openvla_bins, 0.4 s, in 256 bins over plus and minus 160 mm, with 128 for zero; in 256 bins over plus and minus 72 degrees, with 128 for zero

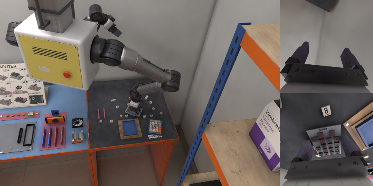R -31 114 1695, -7 71 70, -36 63 -68, 85. L -152 -394 1507, 56 36 75, -43 -65 63, 94. Base. Camera 1298, 7 -71 -70

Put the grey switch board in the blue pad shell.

128 128 128 128 128 128 86 128 128 128 128 128 128 255 128 128 128
